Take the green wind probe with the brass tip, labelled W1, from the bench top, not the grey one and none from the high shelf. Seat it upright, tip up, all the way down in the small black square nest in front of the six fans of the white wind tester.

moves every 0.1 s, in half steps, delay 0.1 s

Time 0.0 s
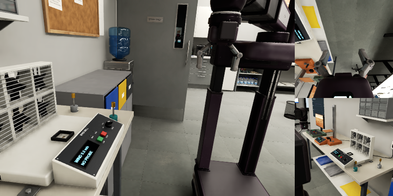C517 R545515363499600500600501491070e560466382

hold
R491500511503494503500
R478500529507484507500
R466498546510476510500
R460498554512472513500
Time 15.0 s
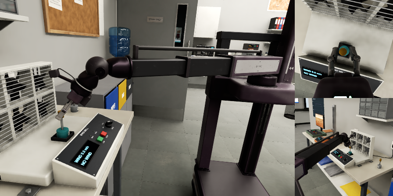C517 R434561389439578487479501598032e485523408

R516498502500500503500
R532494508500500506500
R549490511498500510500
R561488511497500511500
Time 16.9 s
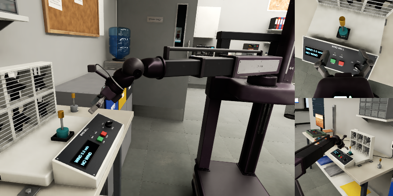C517 R457557394429569485478500598070e512523415

done
